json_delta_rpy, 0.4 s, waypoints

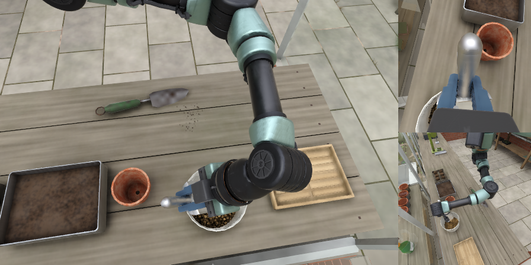R 436 -155 209, -41 -34 -84, -76 65 11, 17. Camera 504 -207 693, -25 36 -90, 80 60 2

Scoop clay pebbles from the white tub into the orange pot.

{"arm": {"position": {"x": 18.2, "y": 17.1, "z": 2.4}, "rotation": {"roll": -13.4, "pitch": 8.6, "yaw": 5.1}, "grip": 0.00}}
